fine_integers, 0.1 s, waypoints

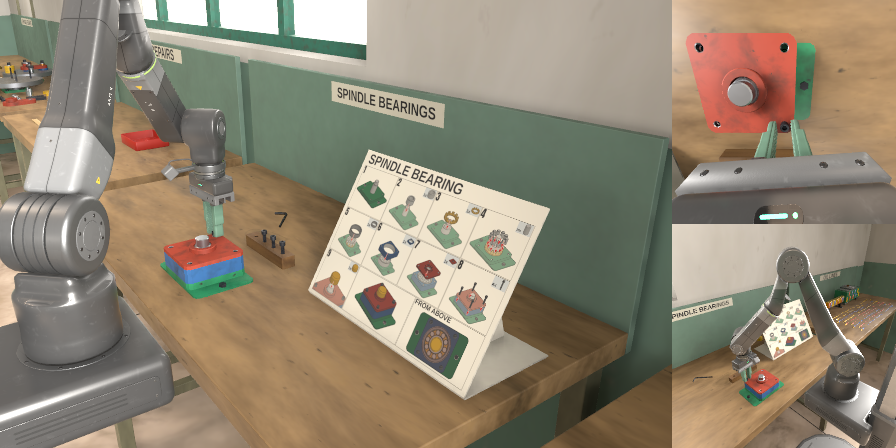R 416 265 72, 0 0 -100, -10 100 0, 19. Base. Camera -71 -929 576, 52 77 -37, 83 -56 -2
41585,26487,7233,1505,-31351,64,1929,0,0,0

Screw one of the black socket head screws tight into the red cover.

41610,26525,7246,6135,-30849,3,29,6,-17,-1
